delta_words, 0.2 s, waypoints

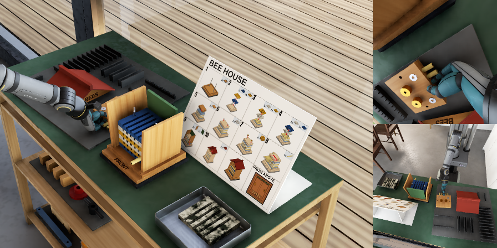R -261 1100 1483, 54 28 80, -16 96 -23, 0, tips 13 31 104, 14 48 105, 5 36 56. Base. Camera 1131, 0 60 80, 100 -1 0

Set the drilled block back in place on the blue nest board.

R right 1 up 5 away 3 tipnear 5 tipleft 3 open 2t500497500i500502500m500500500 B500500500
